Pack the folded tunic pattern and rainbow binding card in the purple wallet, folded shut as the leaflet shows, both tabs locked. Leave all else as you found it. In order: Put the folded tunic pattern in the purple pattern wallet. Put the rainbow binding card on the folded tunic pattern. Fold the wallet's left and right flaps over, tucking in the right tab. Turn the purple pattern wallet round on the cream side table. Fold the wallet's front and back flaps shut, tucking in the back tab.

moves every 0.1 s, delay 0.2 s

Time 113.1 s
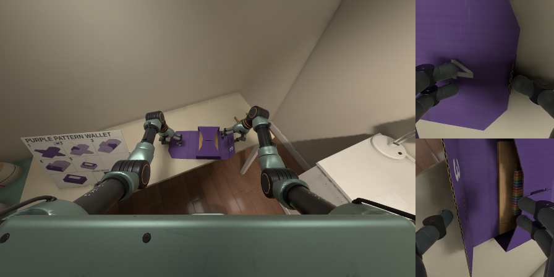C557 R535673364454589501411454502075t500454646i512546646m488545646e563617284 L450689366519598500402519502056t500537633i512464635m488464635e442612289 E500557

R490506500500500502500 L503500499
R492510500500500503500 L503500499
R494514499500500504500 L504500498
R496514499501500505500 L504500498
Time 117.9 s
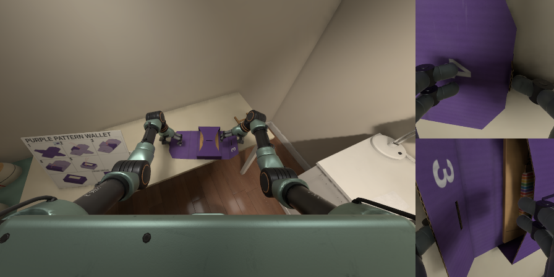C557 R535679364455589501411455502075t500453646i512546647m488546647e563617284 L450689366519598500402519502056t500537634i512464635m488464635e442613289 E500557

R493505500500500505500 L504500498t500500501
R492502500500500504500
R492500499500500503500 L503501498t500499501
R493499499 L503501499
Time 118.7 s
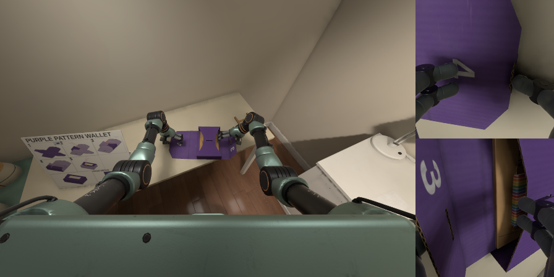C556 R531681365448585501415448502076t500452646i512546647m488546647e563616286 L451688367518598500402518502057t500538635i512464635m488464635e443613289 E500557

Lt500498501
R498499499
R496499499 L503501498
R495498499t500502500 L504501498
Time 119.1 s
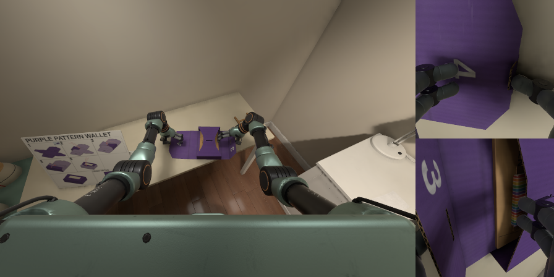C557 R531681365448586501414448502076t500452646i512546647m488546647e562616286 L451688367518598500402518502056t500538635i512464635m488464635e443613289 E500557

R494498499t500503500 L505501498
R495498499
R496499500 L504502498t500496500
Rt500505500
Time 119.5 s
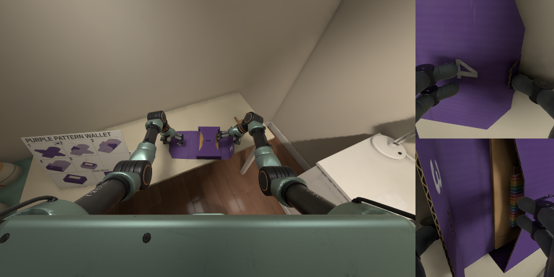C557 R529681365448586501414448502078t500451645i512546647m488546647e562616286 L452688367518598500402518502057t500539635i512464635m488464635e443613289 E500557

Rt500506500 Lt500495500
Rt500507500
R497498499 L504502498t500495500
R495495499t500507500 L505502498t500494500
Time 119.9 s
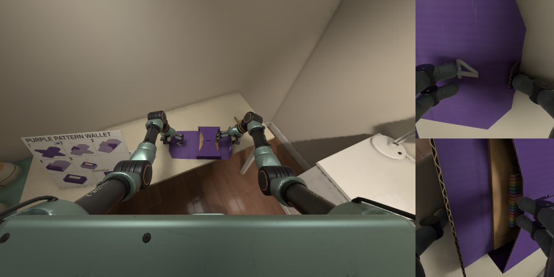C556 R529681365449586501414448502078t500451645i512546647m488546647e561616286 L452688367518598500402518502058t500539636i512464635m488464635e443613289 E500557

R493493499t500508500
R493493500
R493493500
R493491499t500509500 L504502498
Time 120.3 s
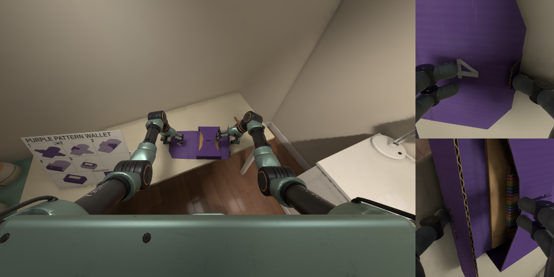C556 R528680365449586501414449502078t500451645i512546647m488546647e561616286 L452688367518598500402518502058t500539636i512464635m488464635e443613289 E500557

R493490499500500500500t500510500 L503502498t500493500
R492490499 L501502498
R493492499t500511500
R494495499 Lt500493499
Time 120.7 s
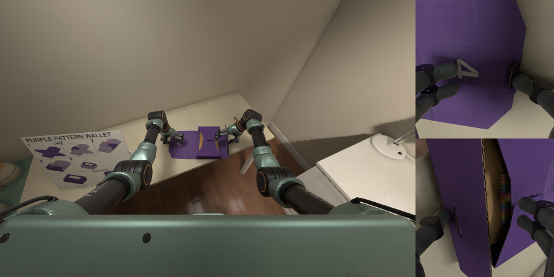C557 R527676365449586501414449502078t500451645i512546647m488546647e559616285 L452688367518598500402518502058t500539636i512464635m488464635e443613289 E500557

Lt500494499
hold
Rt500507500
Rt500506501
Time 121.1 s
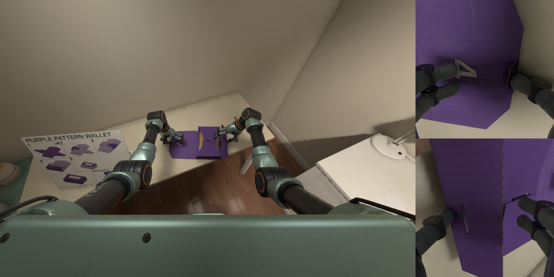C557 R526675365450586501414450502073t500455645i512546647m488546647e559616285 L451688367518598500402518502056t500537636i512464635m488464635e443613289 E500557

Lt500495500
Rt500505500
R494498500500500498500t500504500
R487495500500499494500t500503500 L502502498
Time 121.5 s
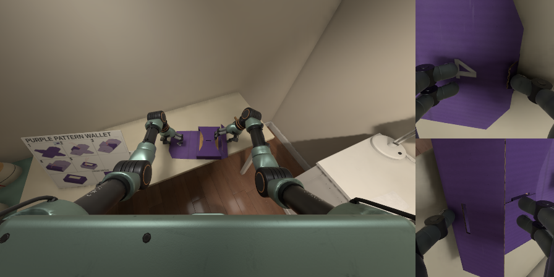C557 R526674365450586501414450502073t500456646i512546647m488546647e559616285 L451688367518598500402518502056t500537636i512464635m488464635e443613289 E500557

R482493500500499492500 Lt500495499
R481494500500500493500t500503500
R482496500500500495500 L502501498
R483497500500500496500t500503500 L502501498t500497500
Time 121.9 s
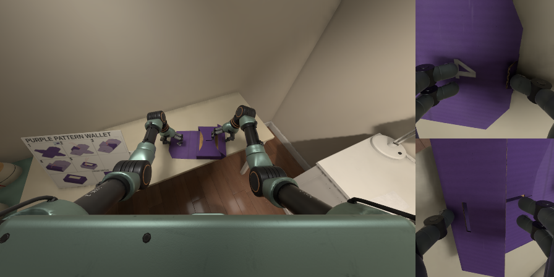C556 R522673365458591500409458502073t500455646i512546647m488546647e554615285 L451688367518598500402518502055t500536635i512464635m488464635e443613289 E500557

R485498500t500502500
R488497500501500501500
R492497499501500504500t500501500 Lt500498500
R494496499500500505500
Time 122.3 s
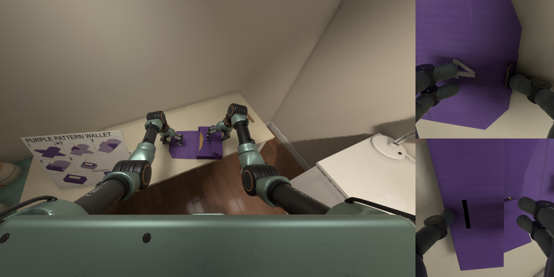C557 R515671365463593500407463502073t500456646i512546647m488546647e547614286 L451688367518598500402518502054t500536635i512464635m488464635e443613289 E500557

R497495499500500506500t500502500
R497495499500500507500 Lt500498500
R498496499501500506500 Lt500498500
Rt500506500
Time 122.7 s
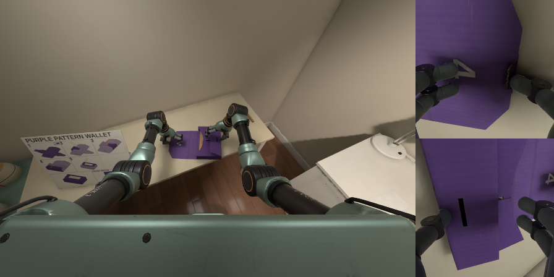C557 R513670365457590501410457502077t500451646i512546647m488546647e547614285 L451688366518598500402518502055t500536635i512464635m488464635e442613289 E500557

Lt500499500
Rt500507500
Rt500508500
R503501499500500502500
R512502499500500503500t500509500 L501501498
